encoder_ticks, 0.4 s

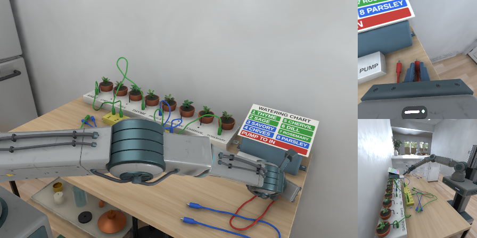R joints 64 77 33 55 18 13 113, 659 -564 15, 74 -23 -63, -29 -96 0, 13. Torso joints 427. Base. Camera -76 -588 625, 75 42 -51, 50 -86 4
2779,2925,2428,2678,2254,2200,3338,13,427,0,0,2048

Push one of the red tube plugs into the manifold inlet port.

2771,2908,2409,2671,2254,2236,3349,0,427,0,0,2048
